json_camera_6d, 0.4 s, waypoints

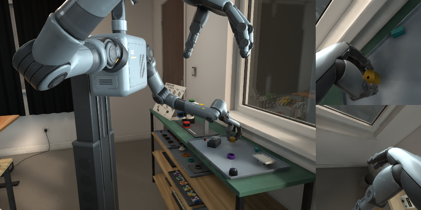R 117 -111 460, 3 98 21, 91 7 -42, 96, tips 17 -13 122, 29 106 123, 6 107 125, -18 107 121. L 431 190 1283, -1 94 34, -97 8 -23, 28, tips 17 -24 123, 25 -68 124, 6 -68 124, -13 -40 64. Base. Camera 515, -2 -98 -21
{"right": {"position": [0.117, -0.111, 0.460], "rotation": [0.424, -0.204, 0.882, 0.905, 0.067, -0.419], "gripper": 0.096, "thumb": [0.017, -0.013, 0.122], "index": [0.029, 0.106, 0.123], "middle": [0.006, 0.107, 0.125], "ring": [-0.018, 0.107, 0.121]}, "left": {"position": [0.431, 0.190, 1.283], "rotation": [0.244, 0.332, -0.911, -0.970, 0.076, -0.232], "gripper": 0.028, "thumb": [0.017, -0.024, 0.123], "index": [0.025, -0.068, 0.124], "middle": [0.006, -0.068, 0.124], "ring": [-0.013, -0.040, 0.064]}, "base": [0.000, 0.000, 0.000]}

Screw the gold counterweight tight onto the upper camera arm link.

{"right": {"position": [0.116, -0.111, 0.460], "rotation": [0.424, -0.205, 0.882, 0.905, 0.067, -0.420], "gripper": 0.096, "thumb": [0.017, -0.013, 0.122], "index": [0.029, 0.106, 0.124], "middle": [0.006, 0.107, 0.125], "ring": [-0.018, 0.107, 0.121]}, "left": {"position": [0.424, 0.084, 1.270], "rotation": [0.244, 0.333, -0.911, -0.970, 0.075, -0.232], "gripper": 0.012, "thumb": [0.018, -0.042, 0.118], "index": [0.024, -0.058, 0.122], "middle": [0.006, -0.058, 0.122], "ring": [-0.013, -0.040, 0.060]}, "base": [0.000, 0.000, 0.000]}
